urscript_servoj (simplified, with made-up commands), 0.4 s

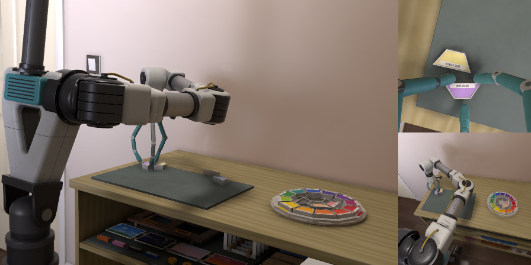R joints 91 12 -79 76 -98 98 74, 569 80 39, 0 0 -100, -98 19 0, 42, tips 0 -22 199, 19 11 199, -33 19 200. Torso joints 258. Base. Camera -776 -1072 494, 80 56 -19, 58 -81 4
servoj([1.5844, 0.2072, -1.3870, 1.3337, -1.7143, 1.7021, 1.2946])
rq_move(193)
set_thumb([0.000, -0.022, 0.199])
set_index([0.019, 0.011, 0.199])
set_middle([-0.033, 0.019, 0.200])
set_torso([0.258])
set_base([0.000, 0.000, 0.0000])

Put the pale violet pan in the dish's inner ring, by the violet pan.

servoj([1.5707, 0.2092, -1.3954, 1.3348, -1.7249, 1.6876, 1.2934])
set_thumb([0.000, -0.023, 0.199])
set_index([0.020, 0.011, 0.199])
